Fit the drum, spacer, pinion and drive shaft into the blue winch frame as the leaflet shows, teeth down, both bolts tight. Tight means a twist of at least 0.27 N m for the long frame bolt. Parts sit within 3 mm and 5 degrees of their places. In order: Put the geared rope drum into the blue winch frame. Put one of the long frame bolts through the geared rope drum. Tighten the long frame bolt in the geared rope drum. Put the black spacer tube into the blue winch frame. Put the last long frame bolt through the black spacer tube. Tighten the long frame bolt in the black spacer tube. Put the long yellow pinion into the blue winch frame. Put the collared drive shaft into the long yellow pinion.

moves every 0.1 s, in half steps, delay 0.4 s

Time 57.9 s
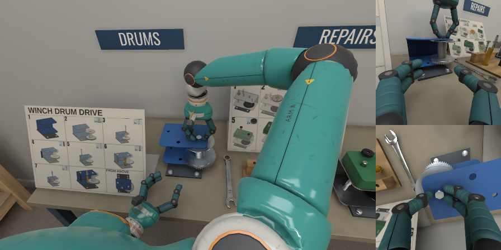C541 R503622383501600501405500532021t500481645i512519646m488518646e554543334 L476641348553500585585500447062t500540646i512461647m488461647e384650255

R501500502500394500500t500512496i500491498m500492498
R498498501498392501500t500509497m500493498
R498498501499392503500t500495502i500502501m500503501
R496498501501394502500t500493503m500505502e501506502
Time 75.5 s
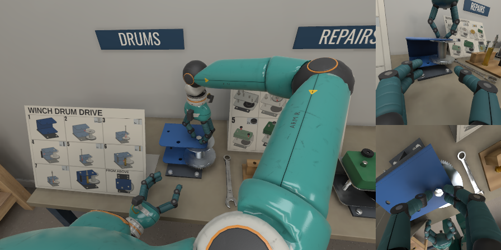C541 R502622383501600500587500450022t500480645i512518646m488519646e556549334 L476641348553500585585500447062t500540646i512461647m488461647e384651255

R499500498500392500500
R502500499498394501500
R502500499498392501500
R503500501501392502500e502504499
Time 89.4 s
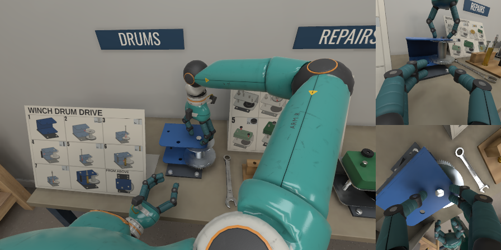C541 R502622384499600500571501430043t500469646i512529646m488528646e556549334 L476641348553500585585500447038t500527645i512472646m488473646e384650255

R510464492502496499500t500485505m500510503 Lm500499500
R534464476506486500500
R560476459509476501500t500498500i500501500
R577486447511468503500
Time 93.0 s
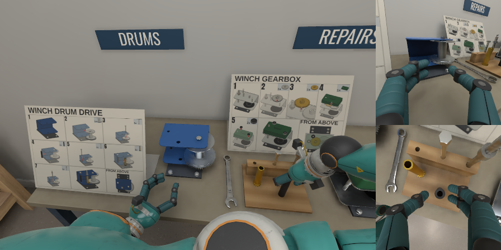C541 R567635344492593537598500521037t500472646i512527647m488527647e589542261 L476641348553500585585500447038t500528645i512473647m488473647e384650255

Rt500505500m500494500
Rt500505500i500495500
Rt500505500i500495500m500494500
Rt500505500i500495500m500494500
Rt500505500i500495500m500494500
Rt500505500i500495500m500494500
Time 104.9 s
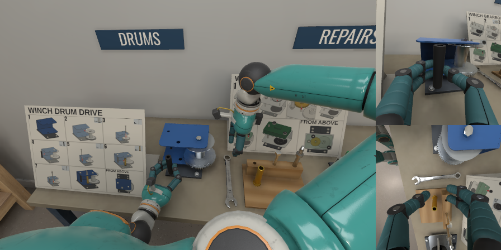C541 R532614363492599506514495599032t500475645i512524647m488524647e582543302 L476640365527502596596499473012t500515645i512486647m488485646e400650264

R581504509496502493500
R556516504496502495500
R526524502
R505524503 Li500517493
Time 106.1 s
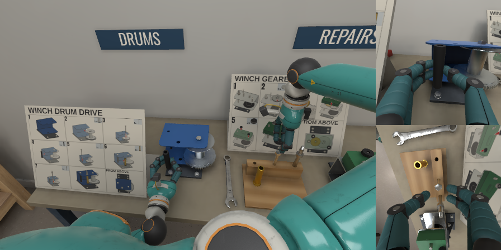C541 R565617366500600500518500598032t500475645i512524647m488524647e585544296 L474640370509500600600499491012t500515645i512486647m488485646e408648269

R501524497501488502500 L504502511480498503500e509492522
R501528497500494500500 L503496514488500502500
R500528500 L501498510494500500500
R500524500 L502496506
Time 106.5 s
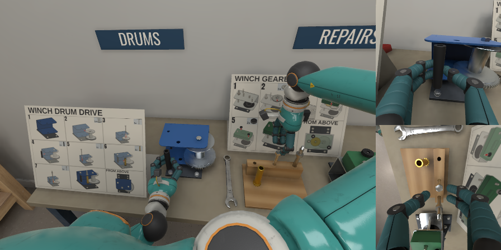C541 R565620366500600500508500600032t500475645i512524647m488524647e585545296 L475641371508512599600499492012t500515645i512486647m488485646e409647271

L500498506504500499500
R500504500 L500500506510500499500
L500502506515500499500
L502502506516500499500
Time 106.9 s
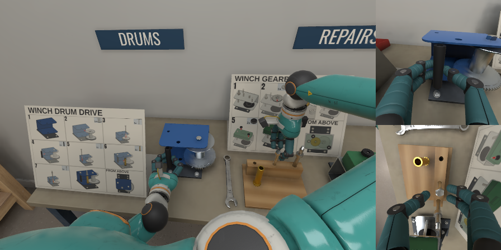C541 R566625365500600500503500600032t500475645i512524647m488524647e585546296 L475641373507520598600499493012t500515645i512486647m488485646e411646274

L502504506514500497500
L503504508512500498500
L503502514
L501500521
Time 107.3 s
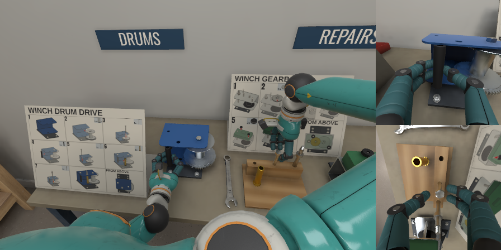C541 R566627365500600500503500600032t500475645i512524647m488524647e585546297 L475641374507512599600499493012t500515645i512486647m488485646e410646275

L498500532
L498500539
L499500540
L497500541
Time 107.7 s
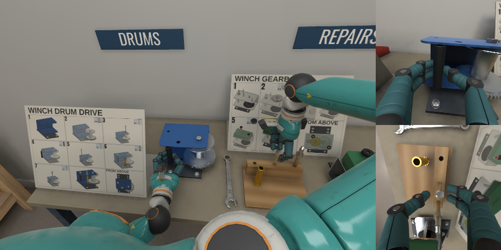C541 R566627365500600500503500600032t500475645i512524647m488524647e585546297 L476641377507505600600498493012t500515645i512486647m488485646e409646277

L496498539
L499500534e499490530
L498502526e497492524
L498500520
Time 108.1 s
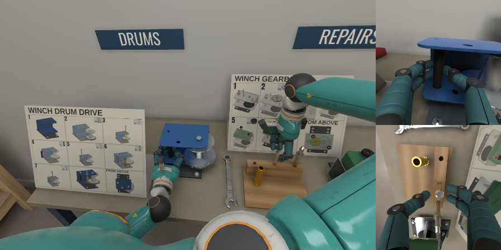C541 R566627365500600500503500600032t500475645i512524647m488524647e585546297 L475641385507505600600498493012t500515645i512486647m488485646e411644282

L499498517
L501500515
hold
hold
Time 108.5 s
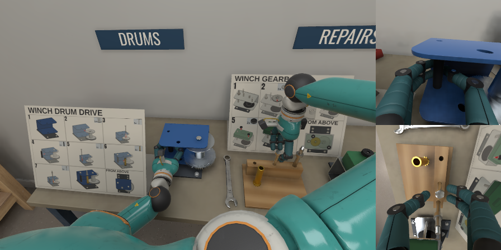C541 R566627365500600500503500600032t500475645i512524647m488524647e585546297 L475641392507505600600498493012t500515645i512486647m488485646e411641288

hold
Rt500505500i500495500m500495500
hold
Rt500505500i500495500m500495500
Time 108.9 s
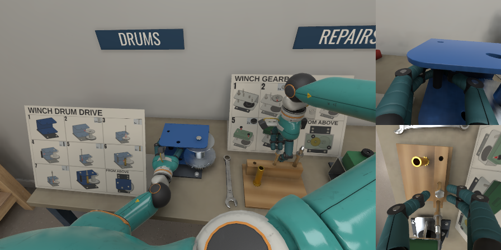C541 R566627365500600500504500600032t500475645i512524647m488524647e585546297 L475641394508505600600498492012t500515645i512486647m488485646e412640290

Rt500505500i500495500m500495500
Rt500505500i500495500m500495500
Rt500505500i500495500m500495500
Rt500505500i500495500m500495500
Rt500505500i500495500m500495500
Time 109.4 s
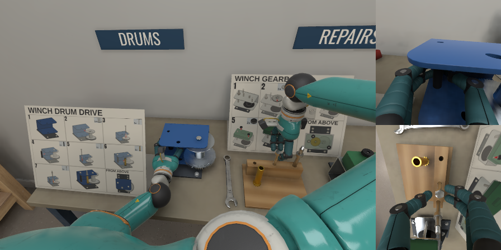C541 R566627365500600500503500600023t500480645i512520647m488520647e585546297 L475641394508505600600498493012t500515645i512486647m488485646e412640290

Rt500499500i500495500m500494500
Rt500504498i500497498m500497498
Rt500511495i500492496m500492496
Rt500519491i500488494m500489494
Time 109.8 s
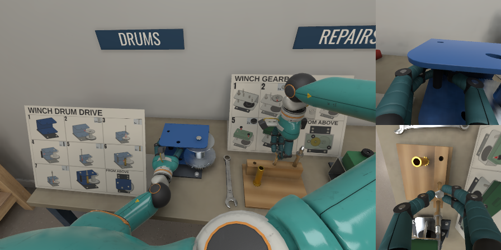C541 R566627365500600500503500600012t500485645i512514647m488514647e585546297 L475641394508505600600498493012t500515645i512486647m488485646e412640290

Rt500519491i500487494m500488495
Ri500486494
R500488500
R500468500
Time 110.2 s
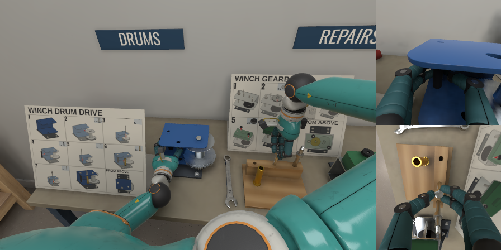C541 R566627365500600500503500600008t500486645i512512646m488511646e585546297 L475641394508505600600498493012t500515645i512486647m488485646e412640290

R500448500
R500434500
R498428501
R494428502
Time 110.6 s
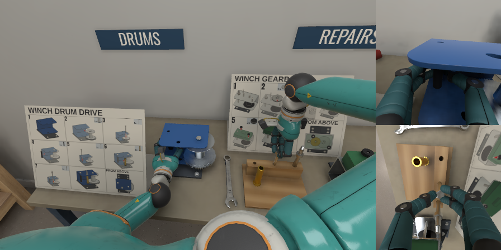C541 R566626365500600500503500600006t500489644i512512646m488510646e585546297 L475641394508505600600498493012t500515645i512486647m488485646e412640290

R474438511500502500500
R442456521500506500500e484488533
R416472528500508500500e475482546
R405476532500508500500e471488558
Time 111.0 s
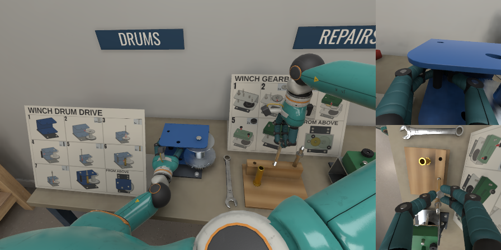C541 R566612365500600500503500600005t500489644i512512646m488510646e585544294 L475641394508505600600498493012t500515645i512486647m488485646e412640290

R405476532500510500500e465490560 Lt500483493m500515494
R405478532500510500500 L500500500
R405476532500508500500
R403476530500508500500
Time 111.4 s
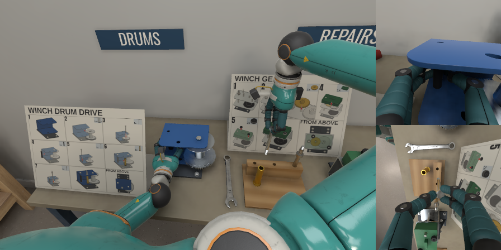C541 R554602369500600500507500600005t500489644i512512646m488510646e582541300 L475641394507505600600498493012t500515645i512486647m488485646e412640290

R405476532500510500500
R405476532501510502500e441486557
R405478532501508502500e437484552
R405480532500508500500e429484553
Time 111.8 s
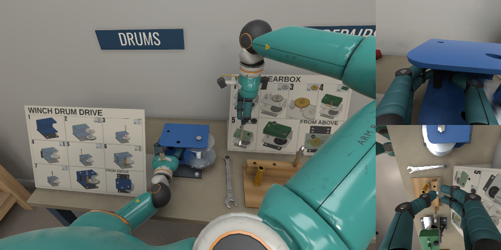C541 R534597376500600500514500599005t500489644i512512646m488510646e574539313 L475641394507505600600498493012t500515645i512487647m488486646e412640290

R405486532500510500500
R403492532500510500500
R401494533502508499500
R401500533502508499500
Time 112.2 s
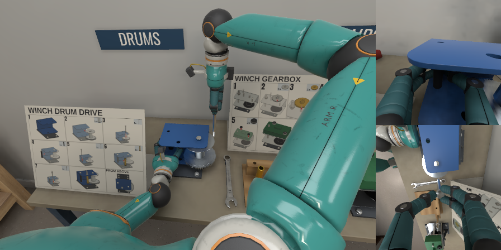C541 R513592383500600500521500598005t500489644i512512646m488510646e561536326 L475641394507505600600498493012t500516645i512487647m488486646e412640290

R411506530503508501500
R423508523501508502500
R449514517500506500500
R475522508
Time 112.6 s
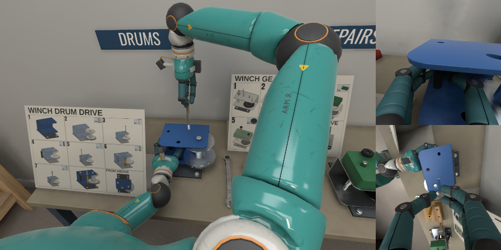C541 R491589389500600500527500596005t500489644i512512646m488510646e543535337 L475641394507505600600498493012t500516645i512487647m488486646e412640290

R494522502
hold
hold
hold
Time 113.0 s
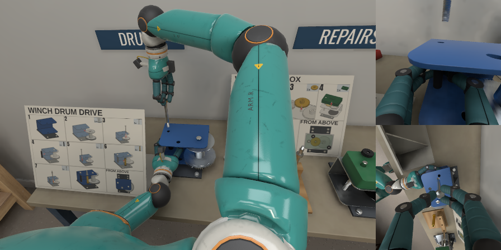C541 R475591395500600499533500594005t500489644i512512646m488510646e528537343 L475641394507505600600498493012t500516645i512487647m488486646e412640290

hold
R503510501
R504518501
R503520501
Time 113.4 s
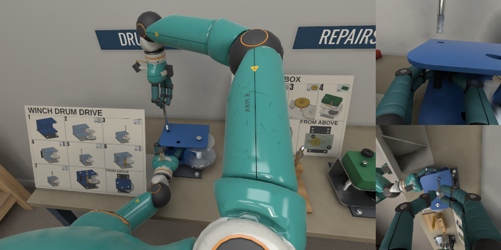C541 R474594395500600500533500594005t500489644i512512646m488510646e528538343 L475641394508505600600498493012t500516645i512487647m488486646e412640290

R500518500
R500518500e502502499
R500516500e501498497
Re500502500
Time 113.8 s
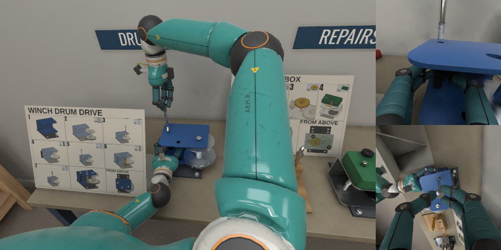C541 R475596395500600500533500594005t500489644i512512646m488510646e528539344 L475641394508505600600498493012t500516645i512487647m488486646e412640290

Rt500516492i500485493
hold
hold
R500516500
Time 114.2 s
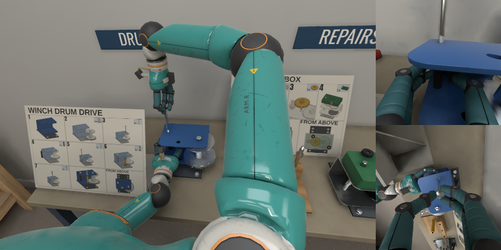C541 R475600395500600500533500594005t500489644i512512646m488510646e528540344 L475641394508505600600498493012t500516645i512487647m488486646e412640290

R499534498
R499546498
R499546498
R499548498
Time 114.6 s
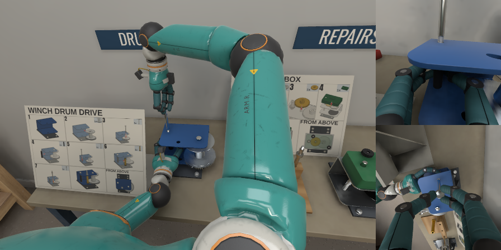C541 R474600395500600500533500594005t500489644i512512646m488510646e528541344 L475641394508505600600498493012t500516645i512487647m488486646e412640290

R499548498
R499544498
R500534500
R500524500
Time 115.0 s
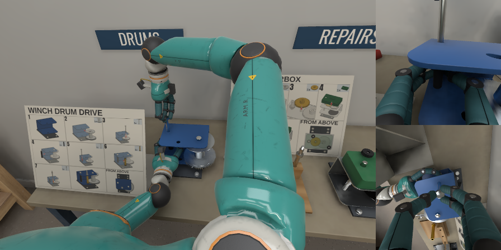C541 R474611395500600500533500594005t500489644i512512646m488510646e529546345 L475641394508505600600498493012t500516645i512487647m488486646e412640290

R500518500
R499516498
R500516500
R500508500
